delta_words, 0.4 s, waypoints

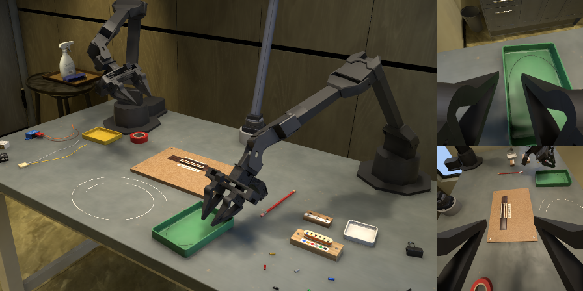R -221 400 1200, 69 63 -36, -52 8 -85, 66. L -4 549 804, -51 72 -47, -65 3 76, 31. Camera 607, 1 41 91, 100 -3 0

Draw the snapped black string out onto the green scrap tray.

R tipaway 0 L right 12 up 44 away 4 tipnear 1 ccw 1 tipleft 1 open 35
